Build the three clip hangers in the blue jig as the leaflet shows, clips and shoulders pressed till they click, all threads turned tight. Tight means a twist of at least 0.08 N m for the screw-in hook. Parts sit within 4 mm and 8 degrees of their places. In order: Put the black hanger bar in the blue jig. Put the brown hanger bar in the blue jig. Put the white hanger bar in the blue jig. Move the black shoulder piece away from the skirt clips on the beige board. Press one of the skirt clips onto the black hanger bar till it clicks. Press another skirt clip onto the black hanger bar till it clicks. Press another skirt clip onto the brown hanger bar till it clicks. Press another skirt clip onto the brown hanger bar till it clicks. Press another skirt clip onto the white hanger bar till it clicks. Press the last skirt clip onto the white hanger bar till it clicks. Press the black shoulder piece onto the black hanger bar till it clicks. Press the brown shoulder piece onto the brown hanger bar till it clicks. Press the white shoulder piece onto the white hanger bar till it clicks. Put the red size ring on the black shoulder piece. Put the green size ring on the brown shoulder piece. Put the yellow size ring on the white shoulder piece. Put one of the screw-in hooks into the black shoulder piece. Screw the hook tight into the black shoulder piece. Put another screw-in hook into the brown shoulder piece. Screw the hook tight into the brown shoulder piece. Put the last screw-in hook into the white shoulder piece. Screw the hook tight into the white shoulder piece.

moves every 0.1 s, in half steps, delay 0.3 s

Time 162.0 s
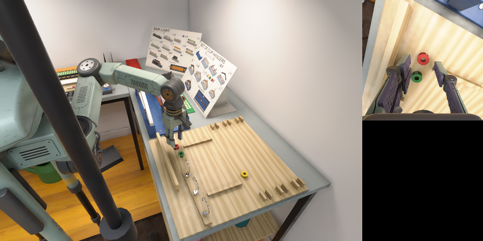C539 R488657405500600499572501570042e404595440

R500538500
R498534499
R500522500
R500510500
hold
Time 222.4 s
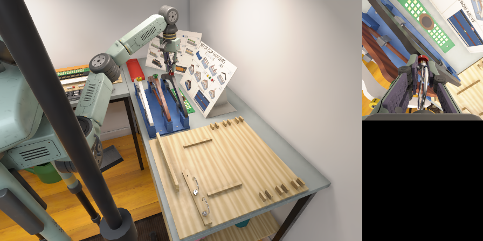C539 R482614491499600500581500442016e419590439

R500500500500500500500
hold
R500500500500500500534
hold
hold
hold
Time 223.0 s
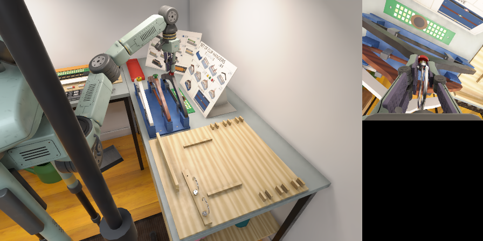C539 R482614491500600500570500429017e419590439

hold
hold
hold
hold
R500500500500492500512
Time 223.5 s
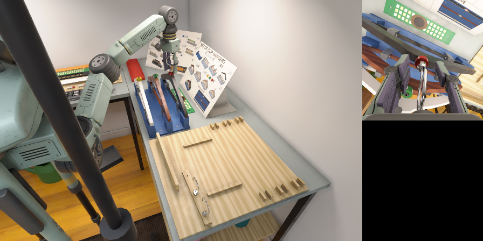C539 R482614491500600500570500429050e419590439

R500500500500456500500
R500500500500418500500
R500500500500400500500
R500500500500398500500
R500500500500396500500
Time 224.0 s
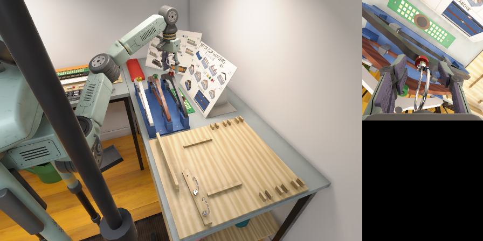C539 R482614491500600500593500463062e419589439

R499500502500396500500
R499500502500398500500
R500500500500398500500
R501500498500394500500
R500500500500396500500
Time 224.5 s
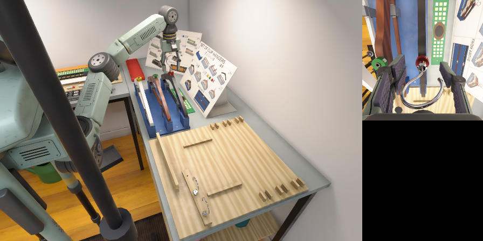C539 R482614491500600500588501548062e419588438

R500500500500398500500
R500500500500398500500
R500500500500396500500
R500500500500396500500
R500500500500398500500
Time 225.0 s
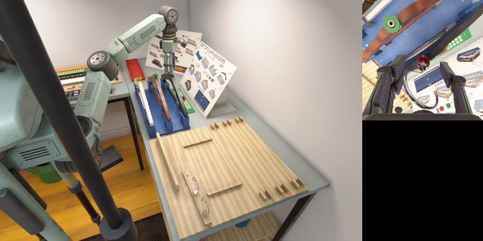C539 R482614491500600499508501600062e418586437

R500500500502398501500
R500498500502398501500
R500500500500398500500
R500500500500398500500
R500500500500396500500
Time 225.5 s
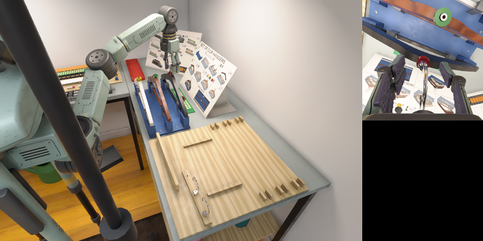C539 R482614491500600500421500562062e418584436

R500500500500398500500
R500500500500396500500e499482492
R500500500500396500500
R500498500500398500500
R500500500500396500500e499504502
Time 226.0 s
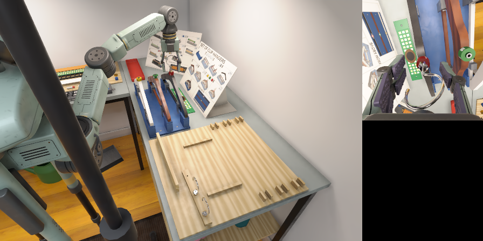C539 R482614491500600500405500469062e418581435

R500500500500398500500
R500502500500396500500
R500500500500398500500e500496497
R500500500500398500500e499508504
R500500500500402500500
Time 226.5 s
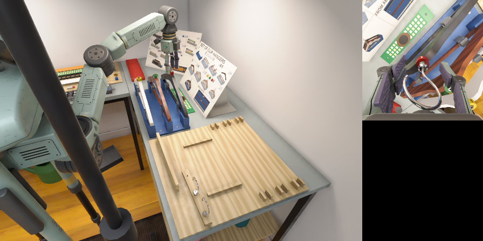C539 R482614491500600500473500404062e418579434

R500500500500442500500
R500498500500480500500
R500500500
R500500500500500500474
R500500500
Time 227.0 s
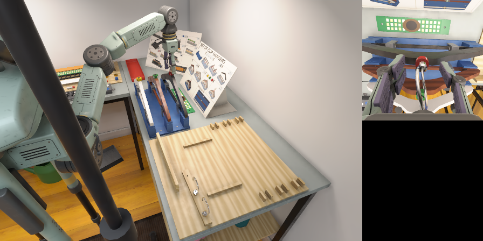C539 R482614491500600500538500408062e418579434

hold
hold
hold
hold
R500500500500502500464
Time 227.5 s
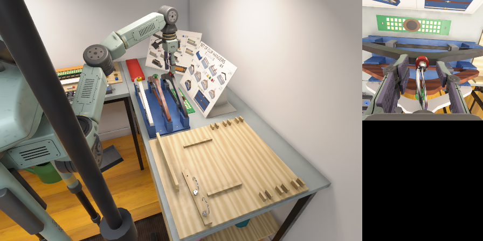C539 R482614491500600500538500408041e418579434

hold
R500500500500500500500
hold
hold
hold
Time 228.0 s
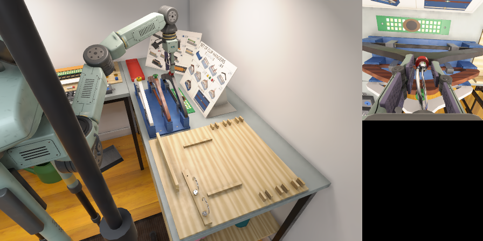C539 R482614491500600500538500407023e418579434

hold
hold
hold
hold
R500500500500506500500
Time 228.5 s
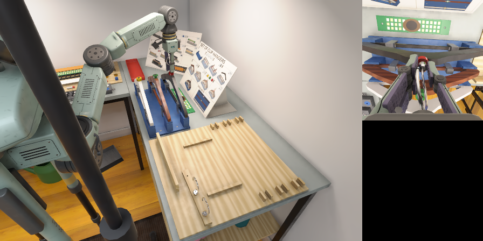C539 R482614491500600500538500407016e418579434

R500500500500544500500
R500500500500582500500
R500500500500600500500
R500500500500602500500
R500500500500604500500
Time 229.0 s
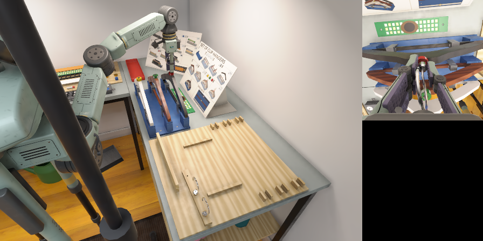C539 R482614491500600500506500400016e418580435

R500500500500604500500
R500500500500604500500
R500500500500604500500
R500500500500602500500
R500500500500602497500
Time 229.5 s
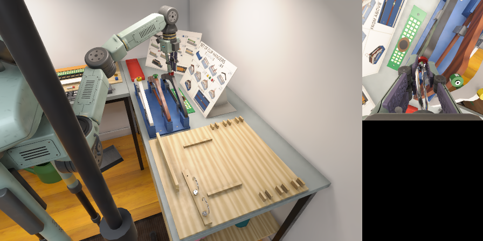C539 R482614491500600500420499439016e418583436

R502500501500602497500
R502500501500606500500
R502500501500606500500
R500500500500602497500
R500500500500602497500
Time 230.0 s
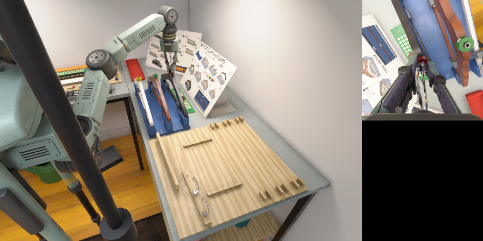C539 R482614491499600500406499533016e418585437

R500500500501602498500
R501500498500604500500
R500500500500604500500
R500500500500604500500
R500500500500602500500
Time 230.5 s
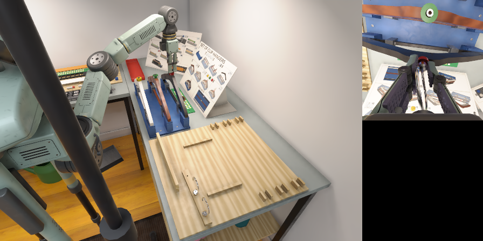C539 R482614491500600500474500597016e418587438

R500500500500604500500
R500500500500604500500
R500500500500602500500
R500500500500604500500
R500500500500604500500
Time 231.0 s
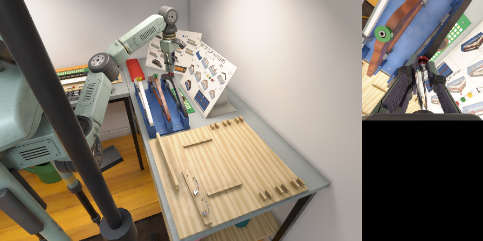C539 R482614491500600499566500575016e418589439

R500500500501604498500
R500500500501602498500
R500500500500604500500
R500500500500604500500
R500500500500596500500
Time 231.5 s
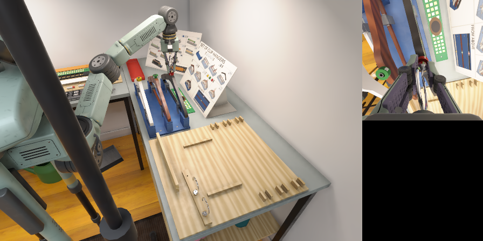C539 R482614491500600500599500486016e419590439

R500500500500560500500
R500500500500520500500
hold
hold
hold
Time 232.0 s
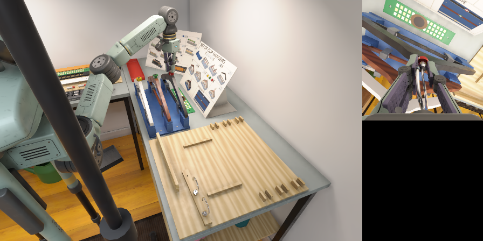C539 R482614491500600500570500428016e419591439

R500500500500500500534
hold
hold
hold
hold
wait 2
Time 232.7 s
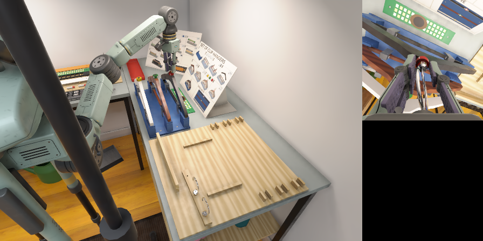C539 R482614491500600500570500428033e419591439

hold
R500500500500492500512
R500500500500456500500
R500500500500416500500
R500500500500396500500
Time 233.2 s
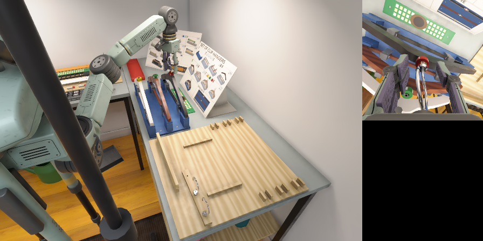C539 R482614491500600499570500429050e419591439

R500500500500394500500
R500500500500396500500
R500500500500396500500
R500500500500394500500
R500500500500392500500
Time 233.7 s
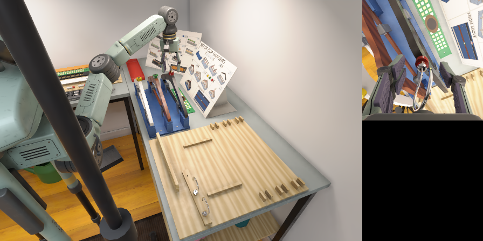C539 R482614491500600500600500503062e418590439

R500500500500394500500e502500501
R500500500500394500500
R500500500500394500500
R499500502500394500500
R500500500500396500500
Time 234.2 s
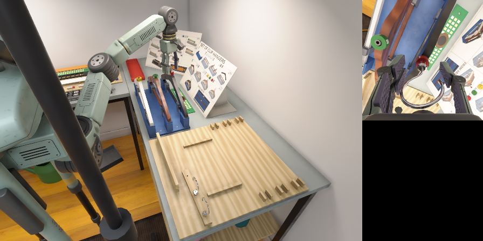C539 R482614491500600500551500586062e418589439

R500500500500394500500
R500500500500392500500
R500500500500396500474
R500500500500394500500
R500500500500400500500
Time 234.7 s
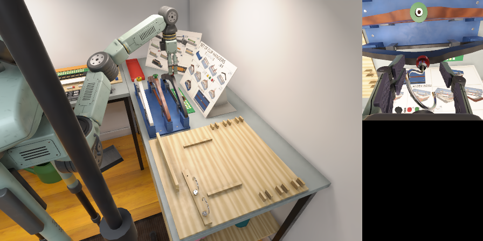C539 R482614491500600500455500589062e418587438

R500500500500438500500
R500500500500478500500
hold
R500500500500500500464
hold
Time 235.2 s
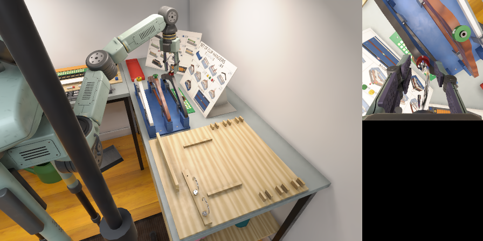C539 R482614491500600500405500532036e417586437

hold
hold
hold
hold
hold
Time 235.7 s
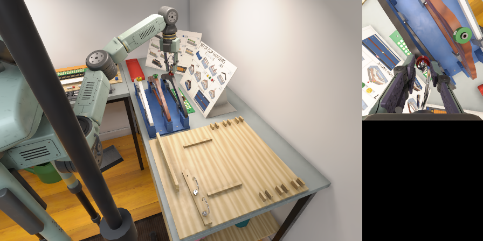C539 R482614491500600500405500532018e417586437

hold
hold
hold
R500500500500508500500
R500500500500546500500
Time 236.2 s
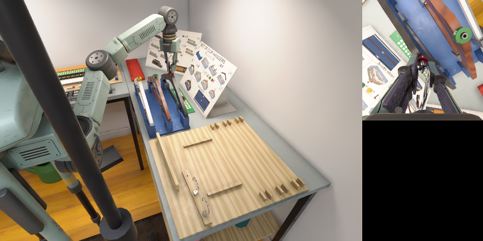C539 R482614491500600500405500532016e417586437

R500500500500584500500
R500500500500600500500
R500500500500606500500
R500500500500604500500
R500500500500606500500
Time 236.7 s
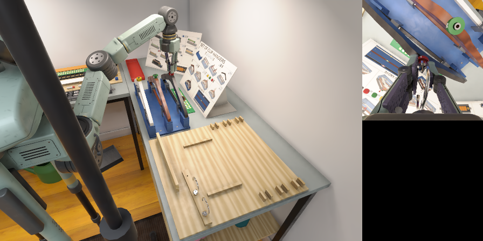C539 R482614491500600500427500569016e417587438

R500500500499608502500
R500500500500606500500
R500500500500608500500
R500500500500608500500
R500500500500606500500
